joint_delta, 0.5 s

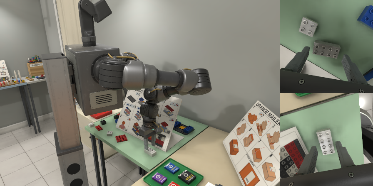R joints 81 11 -126 136 -68 -33 106, 271 -157 48, 0 0 -100, -96 -27 0, 42. L joints 80 26 -107 99 -70 -13 26, 479 190 49, 0 -1 -100, 69 -72 1, 73. Torso joints 782. Base. Camera -149 -932 652, 41 85 -33, 89 -45 -4

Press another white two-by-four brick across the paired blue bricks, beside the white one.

R500500500499500500499500 L487496495483511494484500 B500500500
